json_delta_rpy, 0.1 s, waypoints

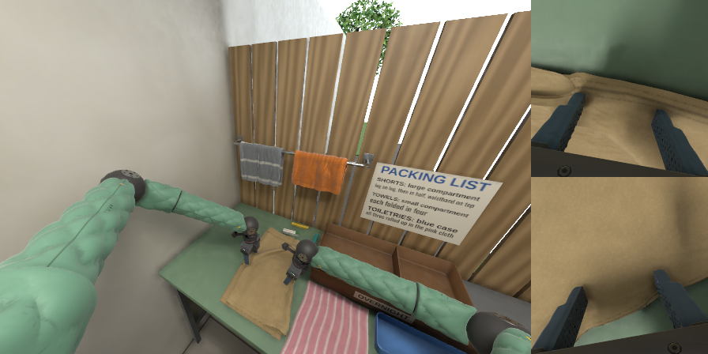R 695 46 26, 8 29 -96, 97 -26 0, 70. L 750 253 25, 0 0 -100, 97 -26 0, 70. Base. Camera 156 25 817, 86 22 -46, 25 -97 0

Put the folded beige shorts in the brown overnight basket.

{"right": {"position": {"x": -0.9, "y": 0.3, "z": -1.9}, "rotation": {"roll": -0.5, "pitch": 0.2, "yaw": 0.0}}, "left": {"position": {"x": -0.1, "y": 0.6, "z": -2.6}}, "base": {"forward": -0.1, "left": -0.3, "turn_left": 0.0}}
